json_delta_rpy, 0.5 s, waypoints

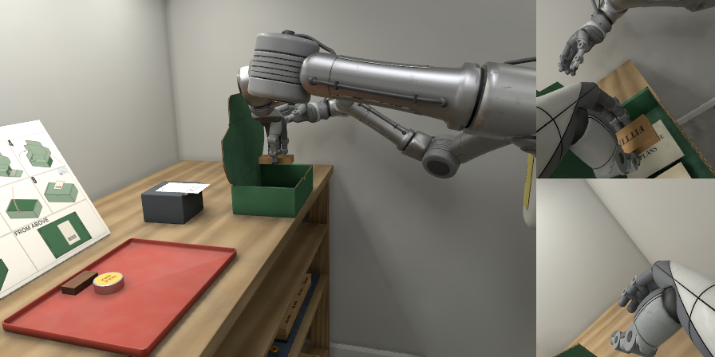R 863 -259 1038, 37 89 -26, 92 -39 0, 37, tips 14 25 134, 25 77 135, 6 78 135, -11 78 131. L 717 -44 975, -1 -1 -100, -31 95 -1, 35, tips 14 -25 134, 25 -76 135, 6 -76 135, -11 -76 131. Base. Camera 87 921 1226, 55 -79 -26, -83 -56 -4

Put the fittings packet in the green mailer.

{"right": {"position": {"x": -0.1, "y": 0.1, "z": 0.0}, "rotation": {"roll": 0.0, "pitch": 0.0, "yaw": 0.1}, "thumb": {"thumb_x": 0.0, "thumb_y": -0.2, "thumb_z": 0.0}, "index": {"index_x": 0.0, "index_y": -1.2, "index_z": -0.8}, "middle": {"middle_x": 0.0, "middle_y": -0.1, "middle_z": -0.1}, "ring": {"ring_x": 0.0, "ring_y": -0.7, "ring_z": 0.1}}, "left": {"position": {"x": 13.4, "y": -30.3, "z": -82.8}, "rotation": {"roll": -0.1, "pitch": -0.9, "yaw": 0.9}, "grip": 0.20, "thumb": {"thumb_x": 0.0, "thumb_y": -18.2, "thumb_z": -5.1}, "index": {"index_x": -1.6, "index_y": 10.1, "index_z": -2.2}, "middle": {"middle_x": 0.0, "middle_y": 5.0, "middle_z": -2.0}, "ring": {"ring_x": 0.0, "ring_y": 2.6, "ring_z": -0.6}}, "base": {"forward": 0.1, "left": -0.1, "turn_left": 0.0}}
